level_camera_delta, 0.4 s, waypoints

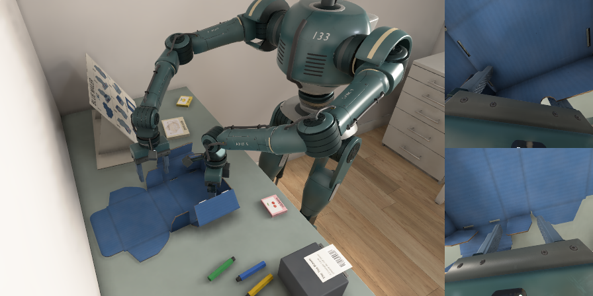R -225 713 752, -2 100 -6, -86 -4 -52, 73. L -25 757 714, -1 100 -2, 14 2 99, 104. Base. Camera 770, 0 63 78, 100 0 0

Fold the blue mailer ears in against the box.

R510509506500500500500 L502511500505499498499 B500500500
